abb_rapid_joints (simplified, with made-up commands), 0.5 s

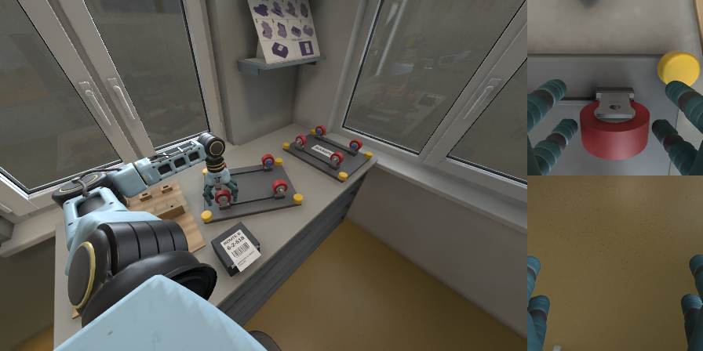R joints 53 92 -121 131 32 -45 56, 173 -338 573, 1 0 -100, 99 16 0, 112, tips 19 -66 131, 19 66 131, -19 66 131, -19 -66 131. L joints -43 71 41 106 81 -94 -29, 330 491 758, -6 -10 -99, -84 54 0, 76, tips 18 47 131, 19 -46 131, -19 -40 131, -19 40 131. Torso joints 558. Base. Head 44 41. Camera 112 59 1267, 54 53 -65, 70 -72 0
T_ROB_R: MoveAbsJ [53.0,91.9,-120.7,131.4,31.9,-44.9,56.0], v10, fine, tool0;
T_ROB_R: g_MoveTo 111.7;
T_ROB_R: Set_thumb [18.6,-65.9,131.1];
T_ROB_R: Set_index [18.6,65.7,131.2];
T_ROB_R: Set_middle [-18.6,65.7,131.2];
T_ROB_R: Set_ring [-18.6,-65.8,131.2];
T_ROB_L: MoveAbsJ [-42.6,70.8,41.3,106.2,81.4,-94.2,-29.1], v10, fine, tool0;
T_ROB_L: g_MoveTo 76.1;
T_ROB_L: Set_thumb [18.2,46.6,131.1];
T_ROB_L: Set_index [18.6,-45.6,131.1];
T_ROB_L: Set_middle [-18.6,-40.4,131.1];
T_ROB_L: Set_ring [-18.6,40.2,131.2];
Set_torso [558.0];
Set_base [0.0,0.0,0.0];
Set_head [44.1,40.8];

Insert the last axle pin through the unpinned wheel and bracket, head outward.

T_ROB_R: MoveAbsJ [53.0,92.1,-120.7,131.7,32.0,-45.0,55.8], v10, fine, tool0;
T_ROB_R: Set_thumb [18.6,-65.8,131.2];
T_ROB_R: Set_ring [-18.6,-65.7,131.2];
T_ROB_L: MoveAbsJ [-46.3,57.2,58.1,118.1,71.4,-103.0,-14.0], v150, fine, tool0;
T_ROB_L: Set_thumb [18.2,46.1,131.1];
T_ROB_L: Set_index [18.6,-46.1,131.0];
T_ROB_L: Set_middle [-18.6,-46.3,131.1];
T_ROB_L: Set_ring [-18.6,46.1,131.1];
Set_torso [556.9];
Set_base [0.2,0.0,0.0];
Set_head [43.9,40.9];
